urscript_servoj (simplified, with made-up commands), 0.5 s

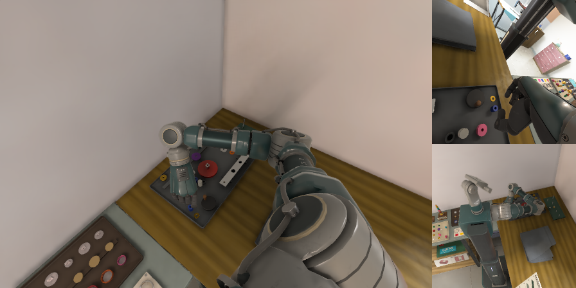R joints 35 52 -47 99 94 -104 -110, 377 -219 86, 1 0 -100, -85 52 -1, 16, tips 17 25 106, 17 69 108, 6 43 75, -10 40 66, -21 39 59. Torso joints 763. Base. Head -46 48. Camera 108 -61 683, 47 -48 -75, -72 -70 0
servoj([0.6131, 0.9150, -0.8204, 1.7354, 1.6357, -1.8125, -1.9134])
rq_move(212)
set_thumb([0.017, 0.025, 0.106])
set_index([0.017, 0.069, 0.108])
set_middle([0.006, 0.043, 0.075])
set_ring([-0.010, 0.040, 0.066])
set_little([-0.021, 0.039, 0.059])
set_torso([0.763])
set_base([0.000, 0.000, 0.0000])
set_head([-0.7972, 0.8379])

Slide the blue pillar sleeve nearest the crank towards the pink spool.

servoj([0.6375, 0.8463, -0.9395, 1.6695, 1.5617, -1.7859, -2.0253])
rq_move(213)
set_index([0.017, 0.068, 0.108])
set_little([-0.021, 0.039, 0.060])
set_base([0.000, 0.000, -0.0003])
